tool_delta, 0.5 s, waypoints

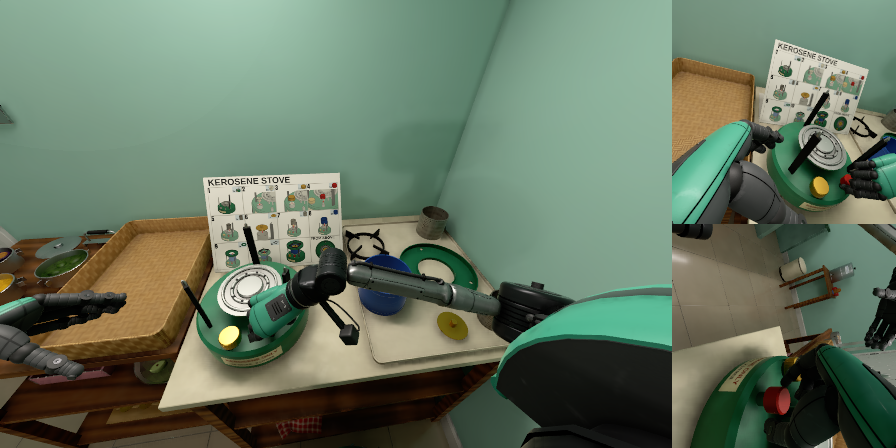R -130 469 247, -28 89 37, -80 0 -59, 26, tips 15 18 124, 15 75 125, 7 44 75, -10 40 66, -21 39 60. L -349 339 168, 79 59 18, 29 -10 -95, 96, tips 15 12 123, 21 -106 124, 4 -106 125, -13 -107 122, -28 -104 102. Base. Head -23 35. Camera 580, 1 61 79, 100 -2 0

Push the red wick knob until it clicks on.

R500500500500500501489t500508501i500493500m500500500r500500500l500500500 L500500500501500500500 B500500500
